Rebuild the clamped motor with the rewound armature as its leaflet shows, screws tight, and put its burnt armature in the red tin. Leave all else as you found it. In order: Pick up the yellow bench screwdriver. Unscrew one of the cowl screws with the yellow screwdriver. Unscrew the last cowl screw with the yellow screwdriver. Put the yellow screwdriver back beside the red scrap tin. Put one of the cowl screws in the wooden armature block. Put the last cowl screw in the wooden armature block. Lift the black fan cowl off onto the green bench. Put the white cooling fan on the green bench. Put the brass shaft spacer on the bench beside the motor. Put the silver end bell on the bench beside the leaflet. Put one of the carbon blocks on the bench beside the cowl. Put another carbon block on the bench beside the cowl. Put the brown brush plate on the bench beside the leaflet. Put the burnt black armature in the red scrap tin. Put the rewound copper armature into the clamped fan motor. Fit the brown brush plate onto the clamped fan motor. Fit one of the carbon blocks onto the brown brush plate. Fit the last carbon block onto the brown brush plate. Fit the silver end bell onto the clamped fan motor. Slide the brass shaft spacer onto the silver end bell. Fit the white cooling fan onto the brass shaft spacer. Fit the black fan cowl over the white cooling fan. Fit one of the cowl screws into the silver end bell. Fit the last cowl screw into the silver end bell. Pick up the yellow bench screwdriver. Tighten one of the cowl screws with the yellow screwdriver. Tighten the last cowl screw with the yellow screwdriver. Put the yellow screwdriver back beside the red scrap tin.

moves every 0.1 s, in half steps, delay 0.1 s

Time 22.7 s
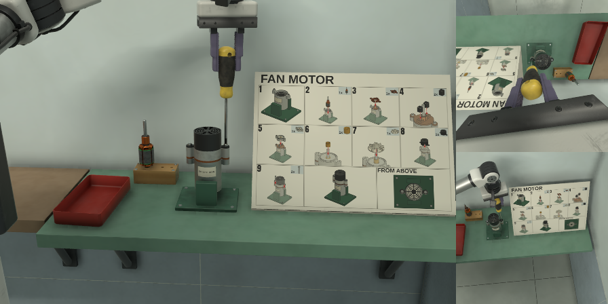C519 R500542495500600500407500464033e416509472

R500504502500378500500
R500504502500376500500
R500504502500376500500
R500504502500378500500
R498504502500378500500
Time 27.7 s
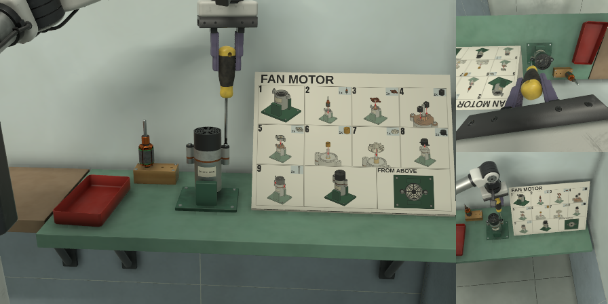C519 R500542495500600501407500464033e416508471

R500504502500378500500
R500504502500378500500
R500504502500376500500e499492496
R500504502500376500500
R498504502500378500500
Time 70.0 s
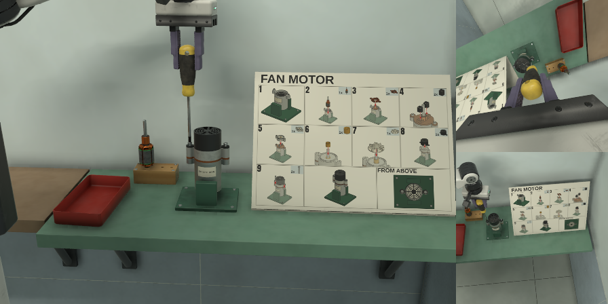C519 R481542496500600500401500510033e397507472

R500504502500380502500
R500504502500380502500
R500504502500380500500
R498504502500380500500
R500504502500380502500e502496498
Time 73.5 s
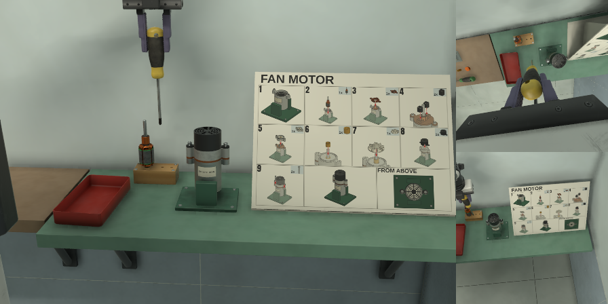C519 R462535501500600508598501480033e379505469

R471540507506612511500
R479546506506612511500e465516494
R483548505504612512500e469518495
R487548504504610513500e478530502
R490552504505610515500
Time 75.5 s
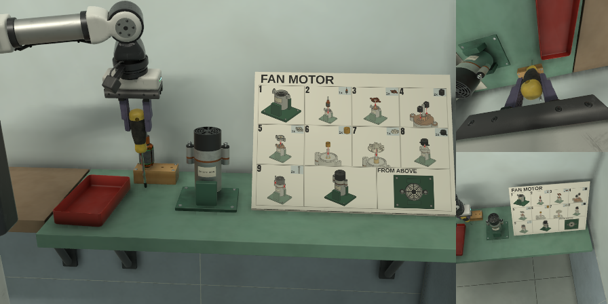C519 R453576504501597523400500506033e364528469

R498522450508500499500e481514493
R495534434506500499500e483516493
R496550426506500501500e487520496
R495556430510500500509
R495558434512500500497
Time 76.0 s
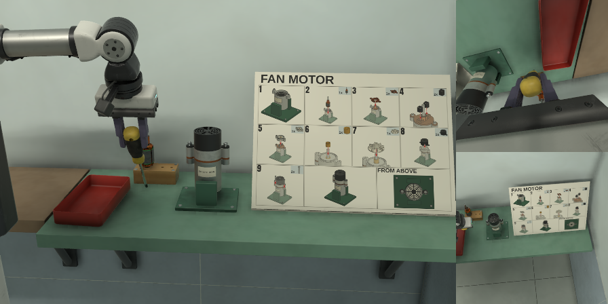C519 R453582491502595532400500506033e361531468

R496564440512502498496
R497570448512502498500
R497572458512500500500
R499568470510500500497
R499542484506500499500e507526503
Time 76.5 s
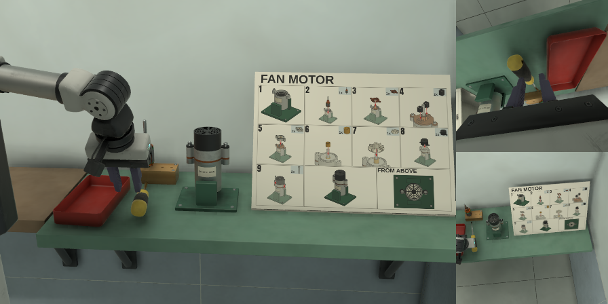C519 R451602475503590544400500506025e362539469

R499514494502500500497e500518500
R500500500e498504500
R500498500500500500497
hold
R500500500500500500497
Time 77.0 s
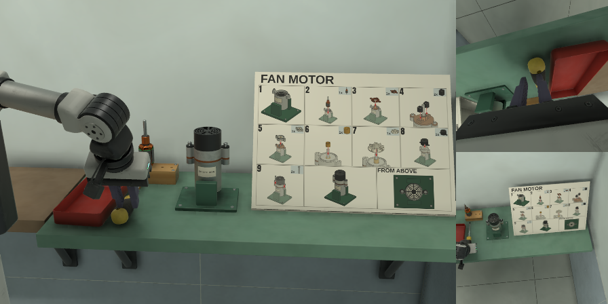C519 R451606474503589546400500506019e362541469

hold
R500500500500500500497
R500500500
R500500500500500500497
hold
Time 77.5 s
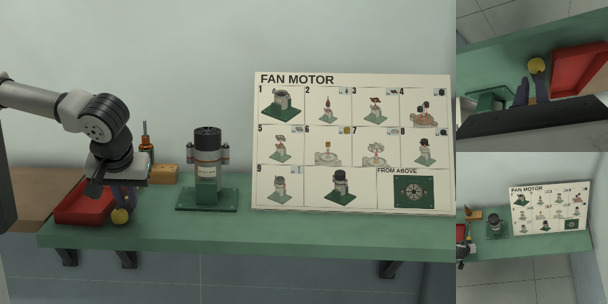C519 R451606474503589546400500506010e362541469

R500500500500500500497
hold
R500498500500500500514
R501488506498500500500
R500476514494500501513
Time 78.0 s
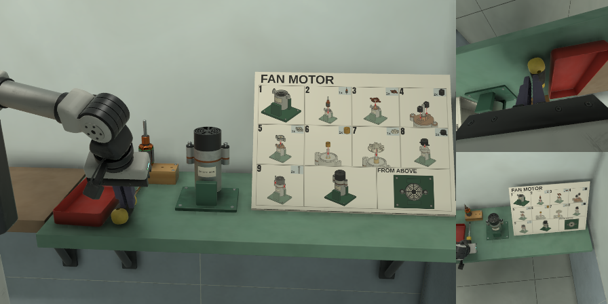C519 R451605474503589546400500506005e362540469

R499480529486500502500
R499492541476502502511
R497500555466502502500
R496500563460502503500e498512498
R496500563460504503500
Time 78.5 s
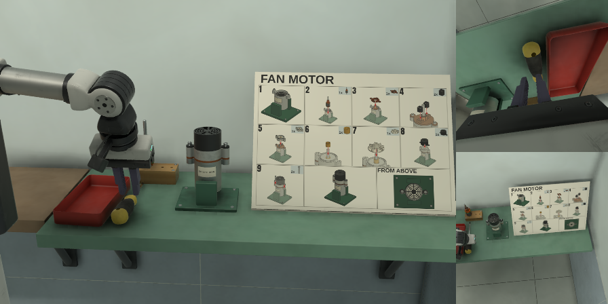C519 R451602485501597526400500507017e360539468

R497502557464504502500
R499512543474502500500
R500526526484500501500
R500538512492500501500
R499542504
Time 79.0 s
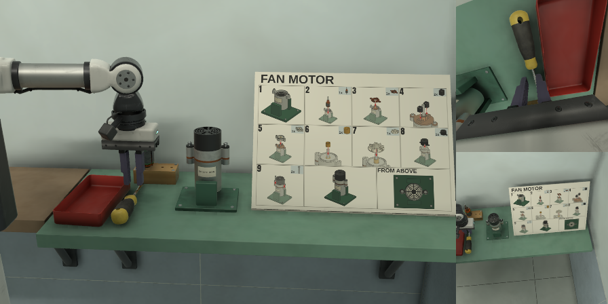C519 R451605496500600501400500510017e364542469

R498536500
R500526500500500500496
R500514500
hold
hold
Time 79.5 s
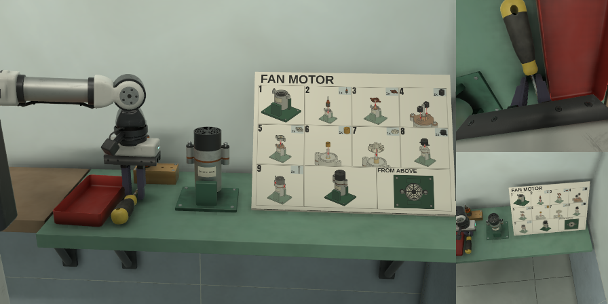C519 R450613497500600500400500510017e364546469

hold
R500500500500500500497
hold
R500500500500500500497
hold
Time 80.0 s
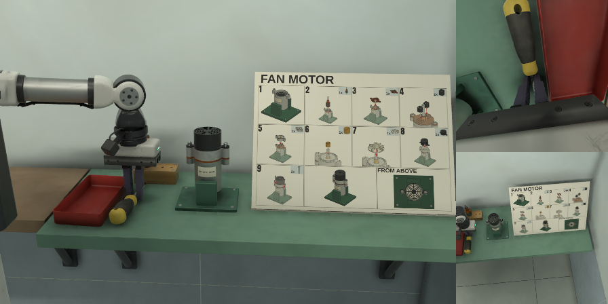C519 R450613496500600500400500510006e364546469

R500500500500500500497
hold
hold
R500500500500500500506
hold
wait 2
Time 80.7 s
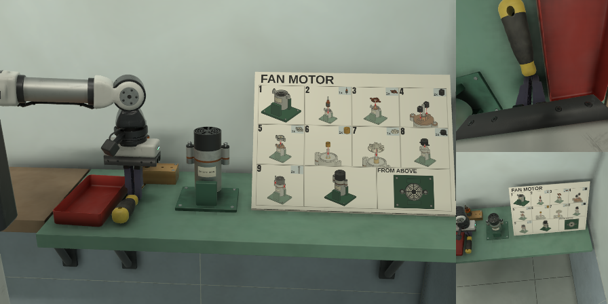C519 R450613496500600500400500510005e364546469

hold
hold
R507500493500498500500
R514500486
R517500483500496500500
R515500483
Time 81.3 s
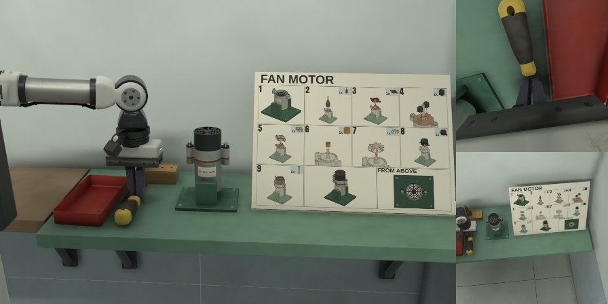C519 R453613494500600500400500508005e366546470

R511500490
hold
hold
hold
R500500500500500500515
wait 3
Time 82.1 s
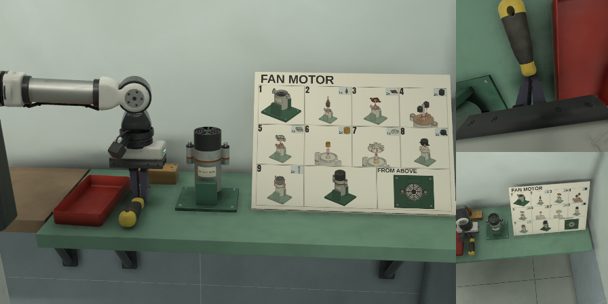C519 R454613493500600500400500507005e367546470

hold
hold
R500486500500498500500
R500462500500496500500
R500436502500482500500
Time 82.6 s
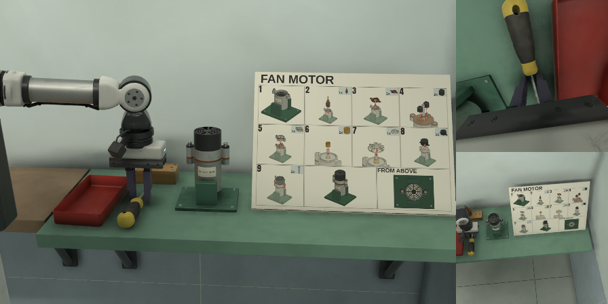C519 R454612493500600500400500507020e367546470

R504414501500460500500e503464504
R514404502500442500500e511462508
R525404502500436502500
R539408504500436502500
R553418503500436500500
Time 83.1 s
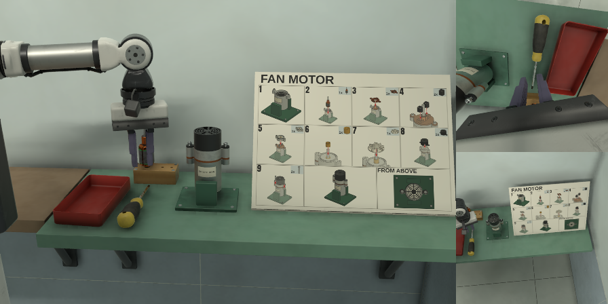C519 R458587493500600500407500463020e371533472

R568428505500434500500
R580442505500434500500
R590456505502436500500
R596472506502436500500
R599486508500436500500
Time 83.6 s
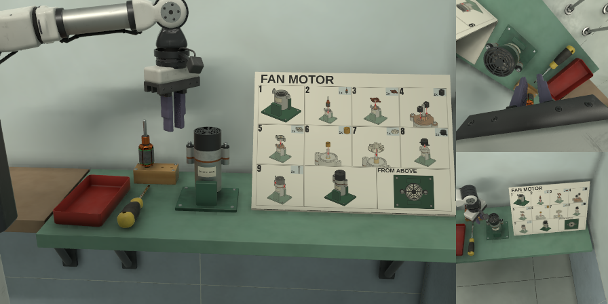C519 R479571494500600500445500417020e393523476

R601496508500436500500
R586506506502444500500
R560516504502458500500
R531518503502474500500
R512510502
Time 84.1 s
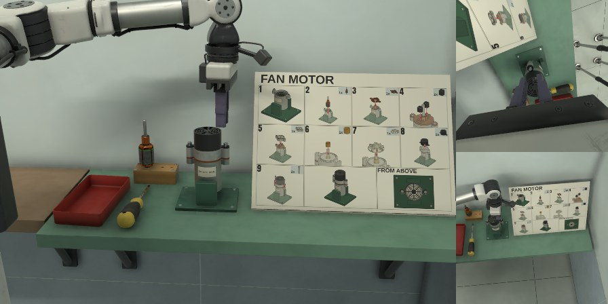C519 R500572495499600499491499400020e412522476

hold
R500500500500500498500
hold
hold
hold
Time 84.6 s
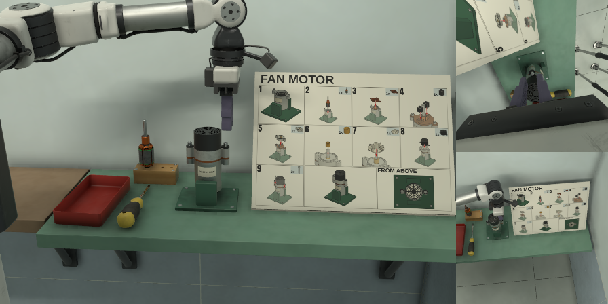C519 R501572495500600500493500400020e412522476

hold
R500512500
R500526500
R500536500500498500500
R500538500
R500530500
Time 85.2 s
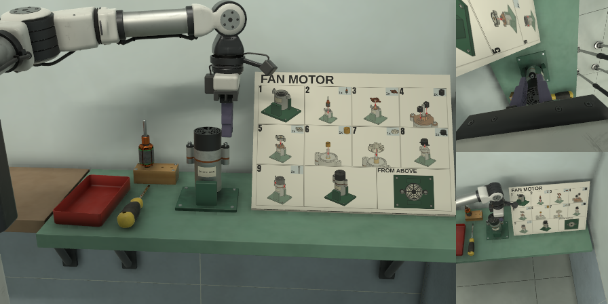C519 R501578496500600500494500400020e412526476

R500520500
R500510500
R500504500
hold
R500500500500500500496
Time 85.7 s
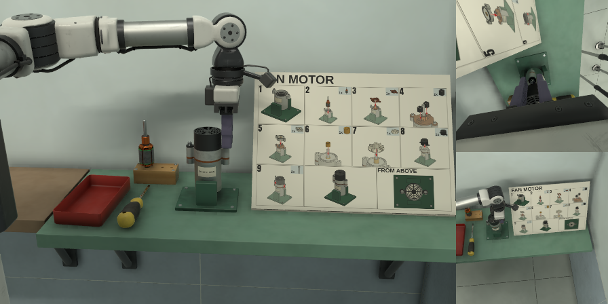C519 R501582496500600500494500400020e412527477

hold
hold
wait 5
R500500500500500500496
hold
R500500500500500500497
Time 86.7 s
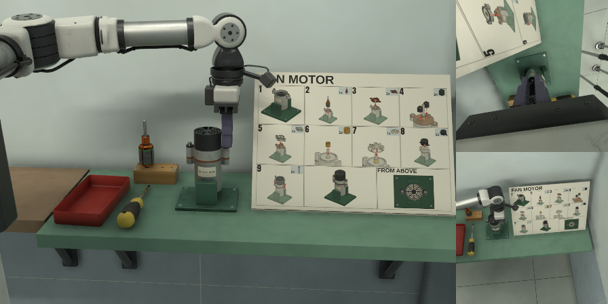C519 R501582496500600500494500400012e412527477

hold
R500500500500500500497
hold
hold
hold
R500474500
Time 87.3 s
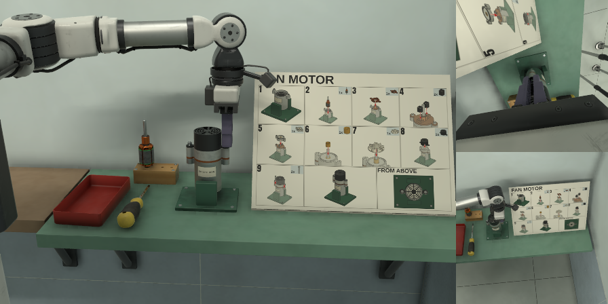C519 R501582496500600500494500400008e412527477

R500446500
R498424500
R495416505
R481418519
R461432535
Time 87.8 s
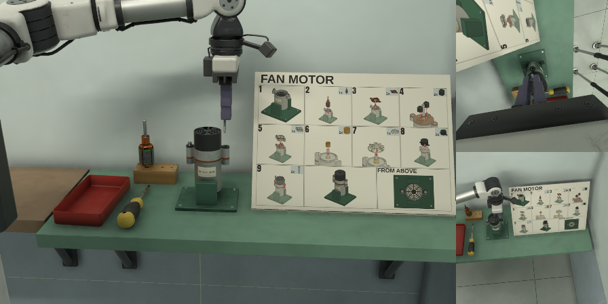C519 R499563497500600500494500400008e412518475

R441460550
R427486563500502500500
R422498570
R422506568
R429528560
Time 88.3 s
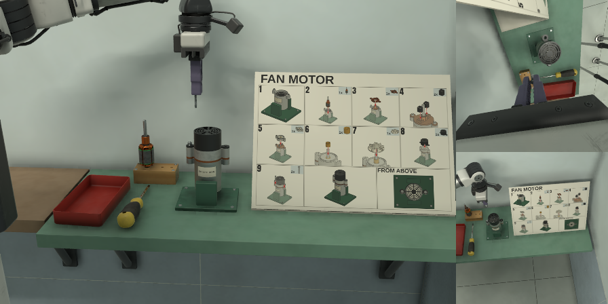C519 R480558513500600500493500400008e400516475

R440554553
R456578540
R470594525
R482600515e481556505
R489600508e487556504
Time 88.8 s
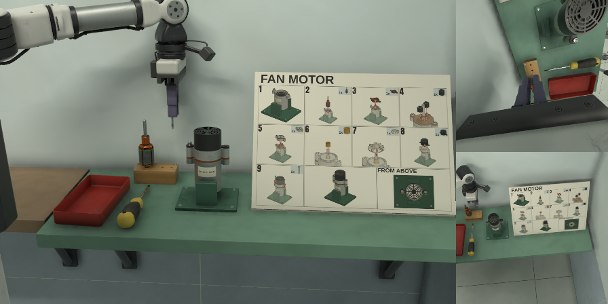C519 R469579523500600500493500400008e392527477

R496588503e497546505
R498572502
R500548500
R500528500
R500510500
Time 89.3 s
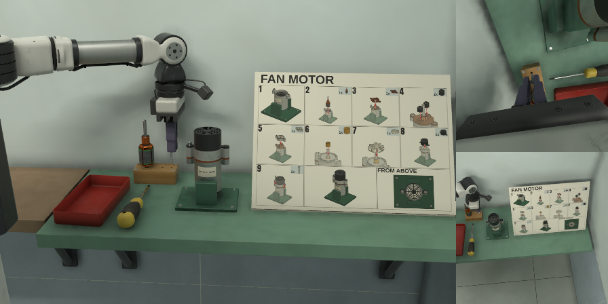C519 R469596524500600500493500400008e391536477

hold
hold
R500500500
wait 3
R500514502
R500528502
R498536502
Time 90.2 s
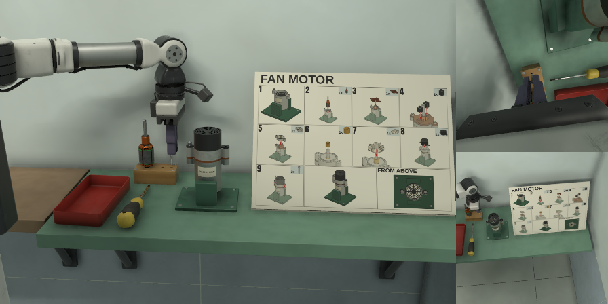C519 R469598524500600500493500400008e391537477

R498536502
R500530500
R502524498
R500514500
hold
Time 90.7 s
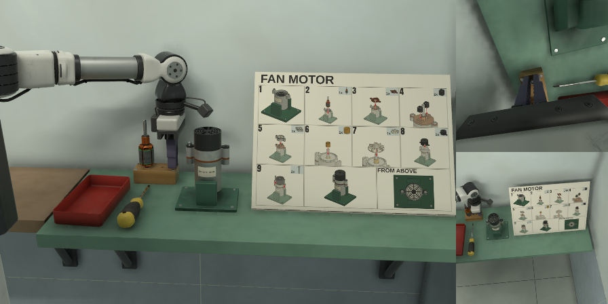C519 R469606524500600500493500400008e391541477

hold
R500504500500500500507
hold
hold
hold
R500490502
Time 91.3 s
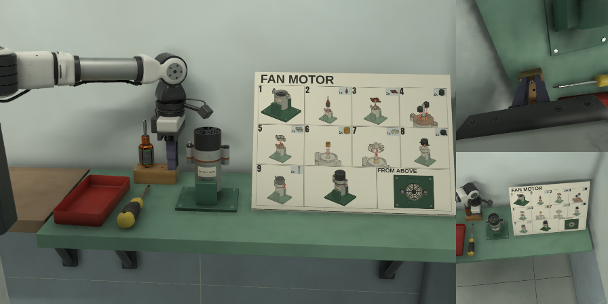C519 R469606524500600500493500400015e391541477

R500462502
R501428496
R506406485
R509410480500476502500
R509436480500436502500
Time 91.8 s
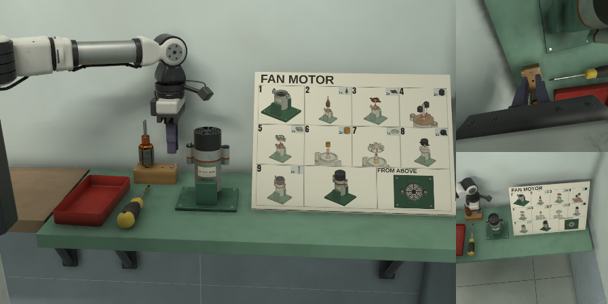C519 R470590522500600500495500400015e391531477

R509458480500406500503
R509468480500392500500
R510470476500390500504
R512474474500390500500e500484498
R512476472500388500506
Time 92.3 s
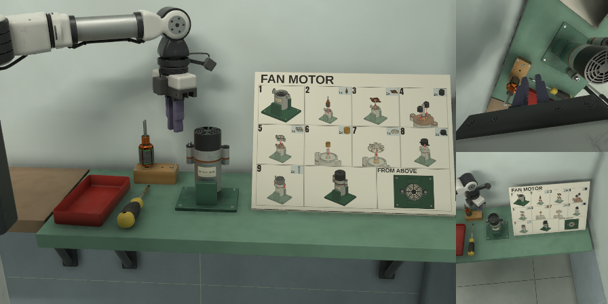C519 R472579516500600500575500434018e391525476

R512480472500388500500
R513484469500390500500
R515486467500390500500
R515488465500390500500
R515490465500388500500
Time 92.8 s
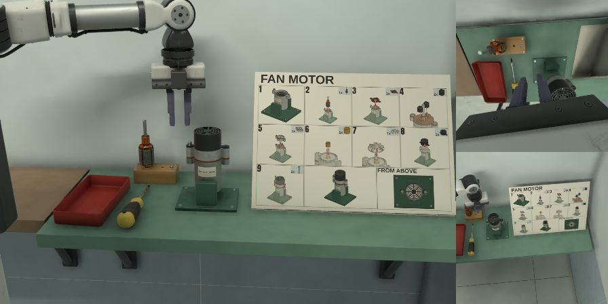C519 R476574508500600500595500531021e391519475

R515492465500388500500
R515494465500390500500
R513496467500398500500e505482495
R512498472500410500500
R509500480498436500500
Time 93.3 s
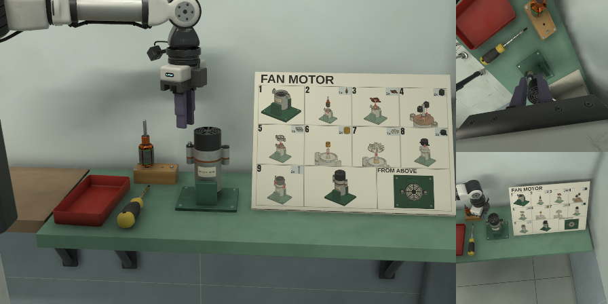C519 R479573499500600500527500596021e392513474

R505498491498470500500
hold
hold
hold
hold
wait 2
